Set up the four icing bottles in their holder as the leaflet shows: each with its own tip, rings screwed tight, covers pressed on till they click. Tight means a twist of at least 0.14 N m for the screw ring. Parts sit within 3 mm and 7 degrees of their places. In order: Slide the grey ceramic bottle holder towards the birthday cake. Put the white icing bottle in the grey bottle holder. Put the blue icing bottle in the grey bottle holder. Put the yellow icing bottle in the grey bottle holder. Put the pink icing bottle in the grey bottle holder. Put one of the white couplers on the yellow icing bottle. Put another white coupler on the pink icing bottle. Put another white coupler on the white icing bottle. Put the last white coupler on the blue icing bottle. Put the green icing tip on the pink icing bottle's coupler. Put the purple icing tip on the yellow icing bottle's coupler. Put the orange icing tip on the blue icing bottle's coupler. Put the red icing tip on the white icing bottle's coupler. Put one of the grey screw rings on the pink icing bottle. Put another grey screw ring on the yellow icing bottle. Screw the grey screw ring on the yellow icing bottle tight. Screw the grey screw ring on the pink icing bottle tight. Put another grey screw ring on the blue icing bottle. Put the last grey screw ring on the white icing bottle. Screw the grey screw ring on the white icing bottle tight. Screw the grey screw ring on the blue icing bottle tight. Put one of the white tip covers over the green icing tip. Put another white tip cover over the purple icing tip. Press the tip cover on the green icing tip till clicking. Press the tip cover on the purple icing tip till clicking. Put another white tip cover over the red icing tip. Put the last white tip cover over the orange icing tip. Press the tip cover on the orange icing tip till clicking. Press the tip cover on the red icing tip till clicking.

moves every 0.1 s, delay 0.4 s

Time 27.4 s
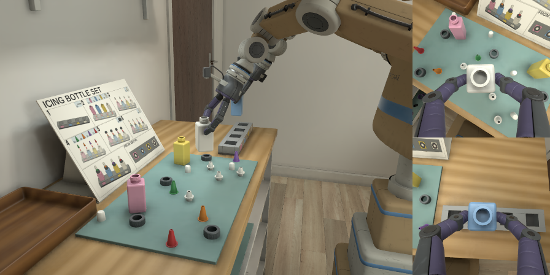C518 R529561557448584514526500596036t500475645i500527646e611486574 L499562460447584487475500597036t500526645i500473646e561488424

hold
hold
hold
R501509499
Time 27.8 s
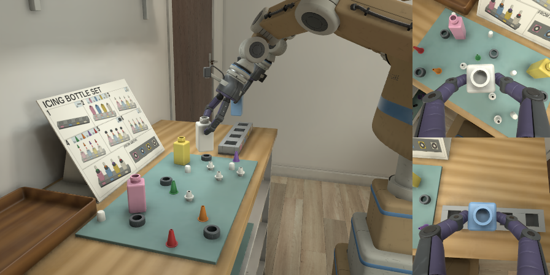C518 R530561557447584514526500596036t500475645i500527646e611486574 L500561460447584487475500597036t500526645i500473646e561488424

R501520499500501500500
R500527499
R500529499500501501500
R501525499
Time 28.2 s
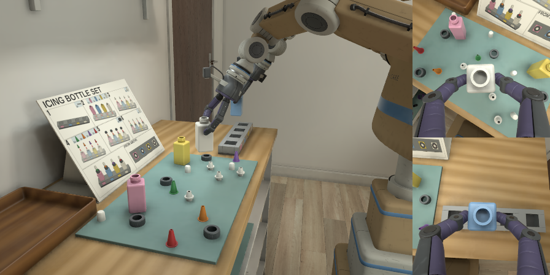C518 R530563557448584514526500596036t500475645i500527646e610487574 L500561460447584487475500597036t500526645i500473646e561488424

R502519499
R501513499
R501509499
R501504499
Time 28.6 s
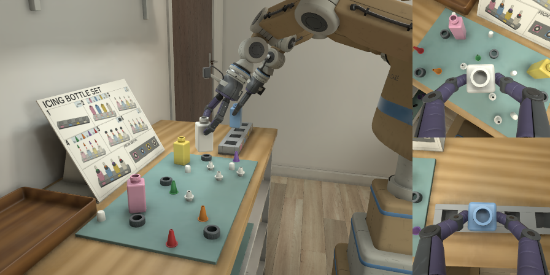C518 R529576557448584515528500596036t500475645i500527646e607494575 L500561460447584487475500597036t500526645i500473646e561488424

hold
hold
hold
R502499499
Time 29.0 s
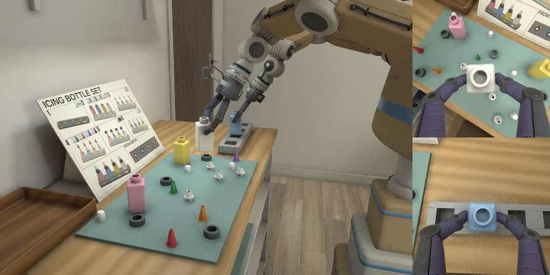C518 R529581557447584515528500596036t500475645i500527646e607498575 L500561460447584487475500597036t500526645i500473646e561488424

R502502499
R502505499
R501508498
R501511498
R501512499
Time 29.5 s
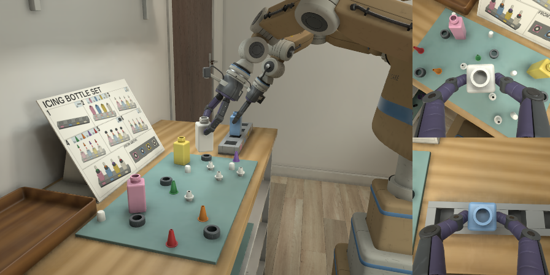C518 R529582557447584515528500596036t500475645i500527646e607498575 L500561460447584487475500597036t500526645i500473646e561488424

R502509500
R502506499
R501502499
hold
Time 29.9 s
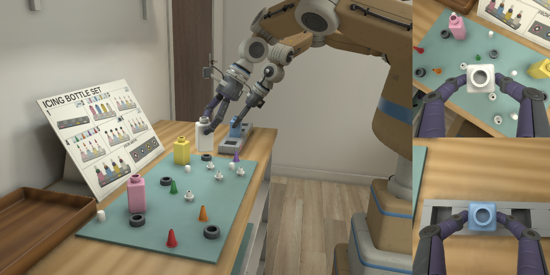C518 R529587557447584515528500596036t500475645i500527646e606501575 L500561460447584487475500597036t500526645i500473646e561488424

hold
Rt500513496i500480494
Rt500504499i500493499
R501497499t500499500i500501500
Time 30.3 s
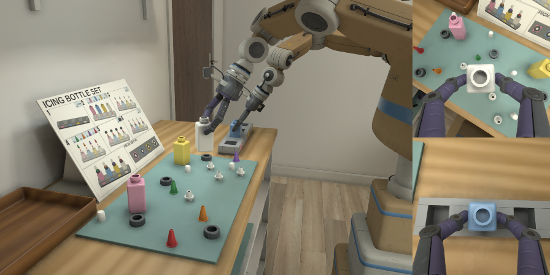C518 R529589557447584515528500596036t500474645i500527646e605503575 L500561460447584487475500597036t500526645i500473646e561488424

R501495499t500497500i500503500
R501485498t500496500i500505500
R500473496t500487500i500512500
R494465487500502500500t500489500i500509500
R487461476501505500500t500493500i500505500
R483462470501507499500
R481464467500507499500
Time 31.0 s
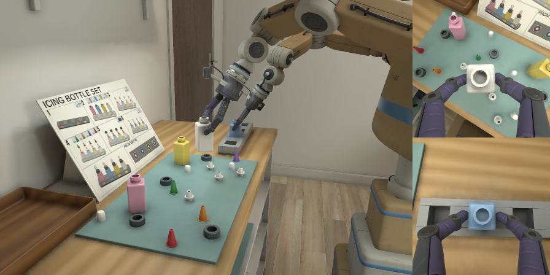C518 R529585557447584515528500596045t500470646i500532646e606499575 L500561460447584487475500597036t500526645i500473646e561488424

R484469472500506500500
R489476478501504500500
R495487488501502500500
hold
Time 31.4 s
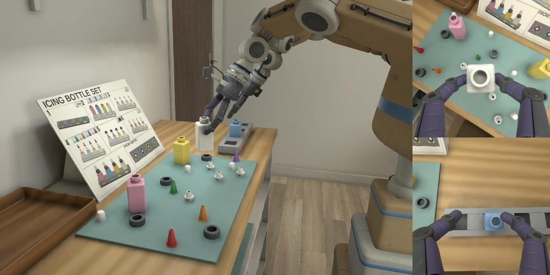C518 R523569548449584519535500594062t500461646i500539646e600491561 L500561460447584486475500597036t500526645i500473646e561488424

R501498500
hold
hold
hold
